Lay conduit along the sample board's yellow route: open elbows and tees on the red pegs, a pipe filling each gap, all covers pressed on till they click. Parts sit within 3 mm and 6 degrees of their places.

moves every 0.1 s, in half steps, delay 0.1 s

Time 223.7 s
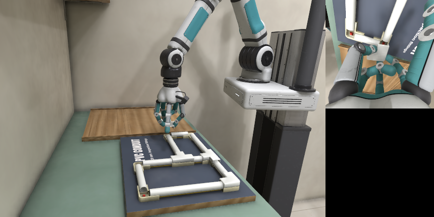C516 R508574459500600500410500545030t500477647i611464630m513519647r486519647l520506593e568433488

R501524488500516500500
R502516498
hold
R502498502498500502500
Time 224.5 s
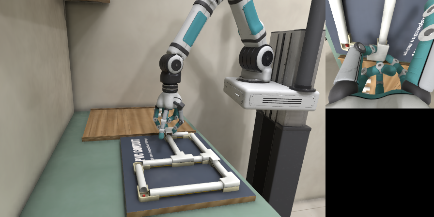C516 R508579456500600499416500554030t500477647i611464630m513519647r486519647l520506593e564436485

R502504504
R502510502
R502512502
R500510502
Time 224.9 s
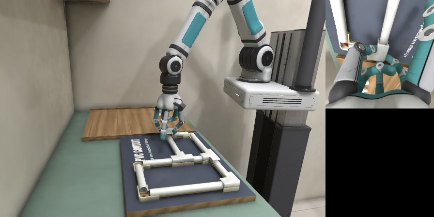C516 R508580456500600498414501551030t500477647i611464630m513519647r486519647l520506593e563436485

R502510502
R502508502
hold
hold
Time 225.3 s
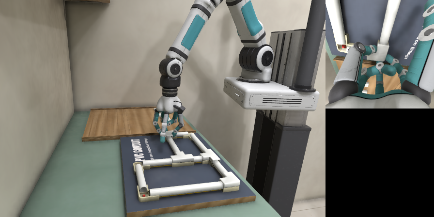C516 R508582456500600498414501551030t500477647i611464630m513519647r486518647l520506593e562437484

Rt500490500m505506500r495506500
Rt500487499m504506499r495506499
Rt500489497m504507499
Rt500493499m503505500r497505500
Rt500501501m502502501r499502501
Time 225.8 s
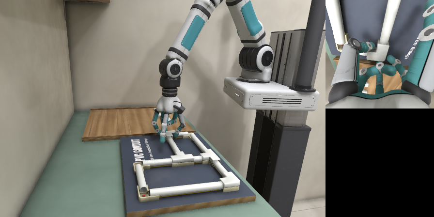C516 R508583456500600498414501551045t500466646i611464630m517523646r482523646l520506593e562437484

Rt500504502m501500501r500501501
Rr501500501
hold
Rt500501500
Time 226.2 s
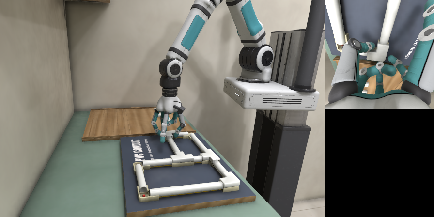C516 R508583456500600498414501551047t500468647i611464630m518525647r481525647l520506593e562437484

hold
hold
R502484502
R506472500
R521474491502500500500
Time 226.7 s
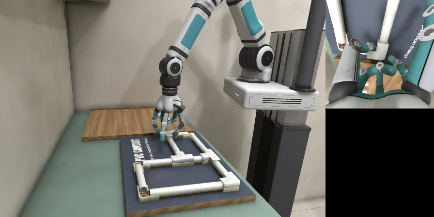C516 R508581456500600498414501551046t500469647i611464630m518525647r482525647l520506593e562437485

R533486482
R531498480502498500500
R523506488
R512514495
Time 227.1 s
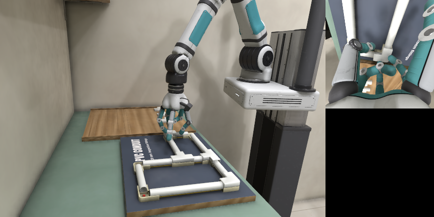C516 R514579452500600500413500550046t500469647i611464630m518525647r482525647l520506593e567434484

R506518500
R506522500
R506524500m499500501
R506524502m499500502r501500502
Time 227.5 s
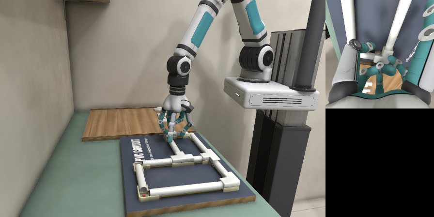C516 R514580452498600500414498550045t500469647i611464630m518524646r481525645l520506593e567435483

R508520503r503499502
R508504503r505499502
R508488503m499501503r507499502
R506488502m500501500r500501500
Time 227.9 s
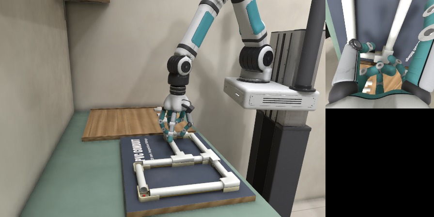C516 R514579452498600500413498550045t500469647i611464630m518525647r483524647l520506593e567435483

Rm500500499r497501499
R502496502
hold
R502494504500498500500m501500500
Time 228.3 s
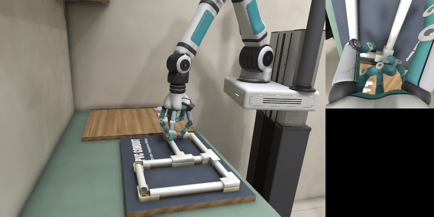C516 R515578452500600500413500550045t500469647i611464630m517525647r482525646l520506593e568434484

R501484512500488500500
R501476520500472500500
R500480534500448500500
R497490548500430500500
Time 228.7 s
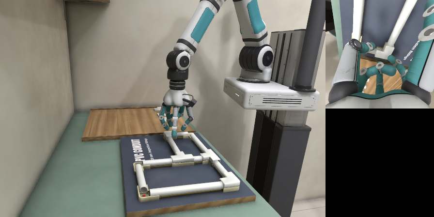C516 R515575455500600500407500536046t500469647i611464630m518525647r482525646l520506593e570433486

R496496552500422500500
R496498554500420500500
R496500554502420500500
R498498552502420502500
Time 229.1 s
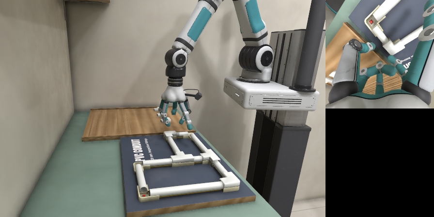C516 R513574466500600499403500477046t500469647i611464630m518525647r482525646l520506593e571431491

R498498552500420500500
R496498552500420500500
R496500552500420500500
R498500552502420500500
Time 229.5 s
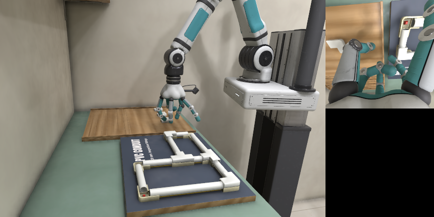C516 R512574477500600499434500425046t500469647i611464630m518525647r482525646l520506593e571430495

R498498554502420502500
R496498554500420502500
R496498552500422500500
R498498552502422500500
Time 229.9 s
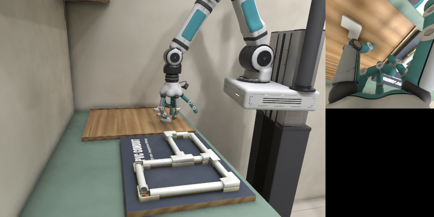C516 R511574490500600499496499400046t500469647i611464630m518525647r482525646l520506593e571430501

R498498552502420500500
R498498552500420500500
R496498552500420500500
R496500552500422502500
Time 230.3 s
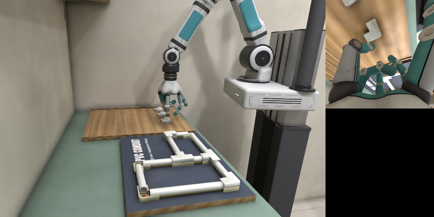C516 R510574500500600499548499412046t500469647i611464630m518525647r482525646l520506593e570430504

R499508544500434502500
R500518534502450500500
R500528522502468500500
R501532512500484500500
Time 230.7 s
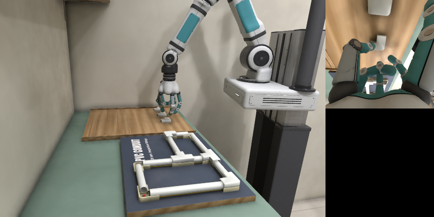C516 R509577509500600500582500442046t500469647i611464630m518525647r482525646l520506593e568431508

R502520504500494500500
R502506502
hold
hold
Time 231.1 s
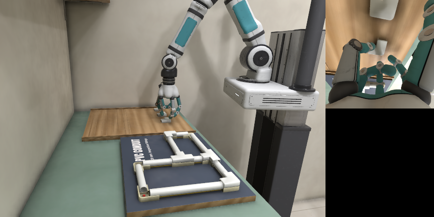C516 R509581510500600500584500446046t500469647i611464630m518525647r482525646l520506593e564433508

R500510500
R500522500500502502500
R502524502
R502520502
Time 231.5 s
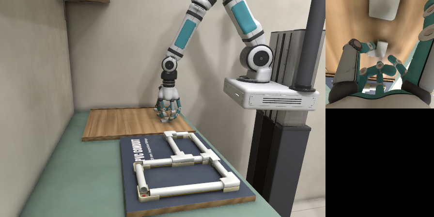C516 R509584510500600500584500445046t500469647i611464630m518525647r482525646l520506593e562434508

R502514502
R502506500500500500500
R502502500
hold
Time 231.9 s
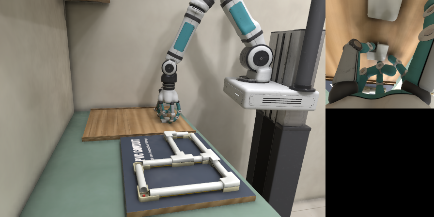C516 R509587510500600500584500445046t500469647i611464630m518525647r482525646l520506593e559436508

hold
Rt500509500m499499500r505493500
Rm495493500
Rt500507500
Rm494492499
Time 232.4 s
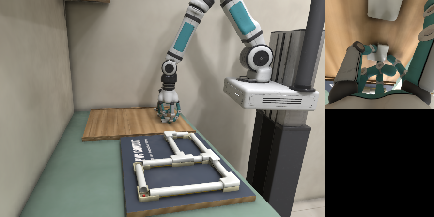C516 R509587510500600500584500445034t500476647i611464630m516522647r485520647l520506593e559436508

Rt500502500m494492499r502497500
R502500502t500504499m493491497r503496499
Rt500505498m493491496r505496499
Rt500507496m493491494r506496498
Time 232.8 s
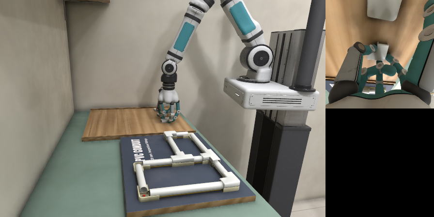C516 R509587510500600500584500445031t500476648i611464630m513518648r485518647l520506593e559436508

Rt500509495r507497497
Rt500510494m495494495r508498496
hold
hold
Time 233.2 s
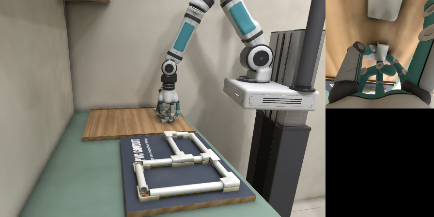C516 R509587510500600500584500445030t500477646i611464630m514519647r487518647l520506593e559436508

hold
hold
hold
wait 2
R504486502
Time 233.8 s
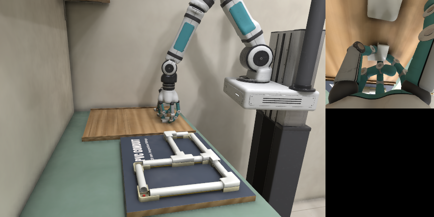C516 R509587510500600500584500445030t500478645i611464630m514519647r487519647l520506593e559436508

R502468498
R499446482500506500500
R497432458500514500500
R491446425500524500500
